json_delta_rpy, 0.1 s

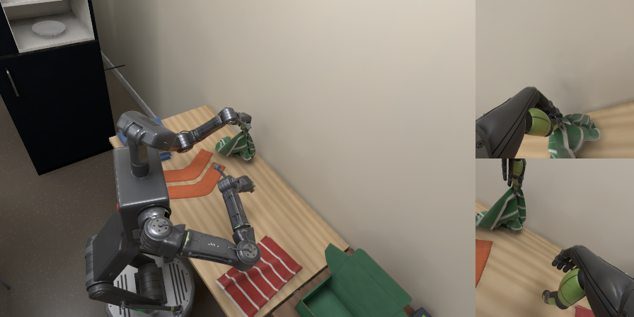R 457 47 1025, 8 22 -97, 94 31 15, 52, tips 15 13 124, 21 80 125, 4 81 125, -13 81 122, -27 82 110. L 589 371 1088, 22 8 -97, -79 -57 -23, 0, tips 15 -40 125, 22 -50 126, 4 -48 125, -13 -47 122, -28 -49 109. Base. Camera -4 -795 2217, 31 62 -72, 94 -31 14

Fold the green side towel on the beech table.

{"right": {"position": {"x": 1.1, "y": -1.7, "z": 2.0}, "rotation": {"roll": 1.5, "pitch": 0.8, "yaw": 0.5}}, "left": {"position": {"x": -2.3, "y": 2.5, "z": 14.1}, "rotation": {"roll": 0.6, "pitch": -0.6, "yaw": -1.0}}}
